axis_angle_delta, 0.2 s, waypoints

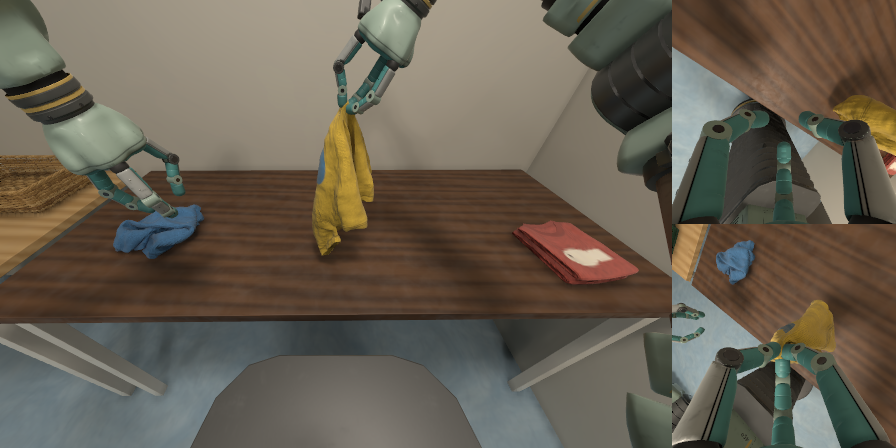R 565 -24 1194, 13 50 -86, 3 -87 -50, 1, tips 0 -12 145, 3 1 146, -8 3 144. L 420 287 1080, 20 -14 -97, 92 -32 24, 40, tips 0 28 147, 24 -14 147, -25 -14 147. Base. Head 0 40. Camera 111 1 1292, 76 0 -65, 0 -100 0

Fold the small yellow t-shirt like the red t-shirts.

right position: -2.4 0.2 0.4; rotation: -0.96 0.21 0.19 2.7; gripper: 3.8; thumb: 0.0 2.8 -1.9; index: -3.5 -2.0 -3.7; middle: 3.3 -1.8 -3.0
left position: 0.0 0.0 0.0; gripper: 4.1; thumb: 0.0 0.0 0.1; index: 0.1 0.0 0.0; middle: -0.1 0.0 0.0
base: 0.0 0.0 0.0
